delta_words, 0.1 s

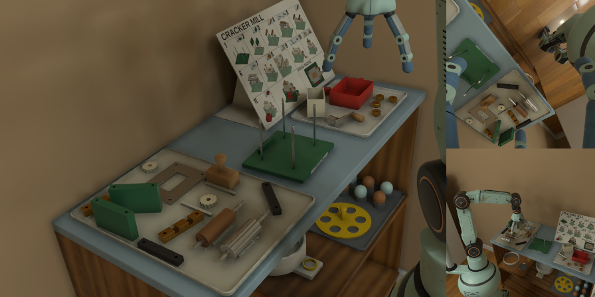R 242 375 918, 0 100 0, -24 0 -97, 142, tips 0 -82 147, 71 41 147, -71 41 147. Base. Camera 713, -5 52 86, 100 9 0

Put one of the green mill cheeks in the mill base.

R right 3 tipaway 0 B522505500
